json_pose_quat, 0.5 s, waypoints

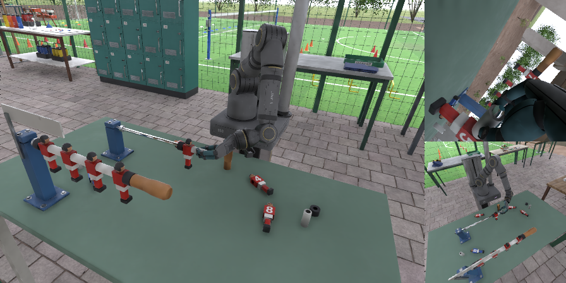R 460 23 128, 6 -97 -25, 100 7 0, 13, tips 13 27 104, 17 54 105, 3 50 105. Base. Camera 1080 378 560, -78 -40 -48, -47 88 3
{"arm": {"position": [0.460, 0.023, 0.128], "rotation": [0.447, 0.539, 0.577, -0.421], "gripper": 0.013, "thumb": [0.013, 0.027, 0.104], "index": [0.017, 0.054, 0.105], "middle": [0.003, 0.050, 0.105]}, "base": [0.000, 0.000, 0.000]}

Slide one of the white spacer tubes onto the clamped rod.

{"arm": {"position": [0.460, 0.020, 0.128], "gripper": 0.020, "thumb": [0.013, 0.024, 0.104], "index": [0.018, 0.058, 0.105], "middle": [0.003, 0.054, 0.105]}}
